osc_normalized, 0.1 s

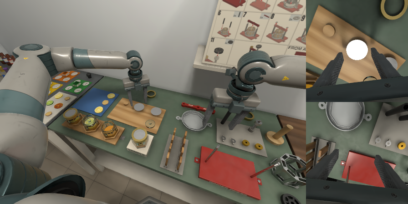R 502 -121 158, 0 0 -100, 15 -99 0, 93. L 589 285 67, 0 0 -100, 63 -78 0, 72. Base. Head 20 45. Camera 132 29 586, 66 24 -71, 34 -94 0

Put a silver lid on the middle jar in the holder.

[0.000, 0.000, 0.000, 0.000, 0.000, 0.000, -0.45, 0.000, 0.001, -0.038, 0.000, 0.000, 0.000, -0.12, 0.000, 0.000, 0.000, 0.000, 0.000]
